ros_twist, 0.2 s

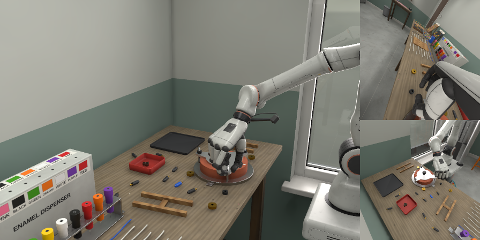R 450 197 67, 0 5 -100, 32 95 5, 10, tips 24 45 155, 25 89 157, 9 62 105, -14 57 94, -30 56 85. Base. Camera 41 1217 648, 48 -81 -33, -86 -51 -1

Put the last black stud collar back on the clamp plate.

twist: {linear: {x: -0.004, y: 0.045, z: -0.099}, angular: {x: -0.04, y: -0.02, z: 0.07}}
gripper: {position: 0.009}
thumb: {thumb_x: 0.000, thumb_y: 0.000, thumb_z: 0.000}
index: {index_x: 0.000, index_y: 0.000, index_z: 0.000}
middle: {middle_x: 0.000, middle_y: 0.000, middle_z: 0.000}
ring: {ring_x: 0.000, ring_y: 0.000, ring_z: 0.000}
little: {little_x: 0.000, little_y: 0.000, little_z: 0.000}
cmd_vel: {linear: {x: 0.000, y: 0.000}, angular: {z: 0.00}}
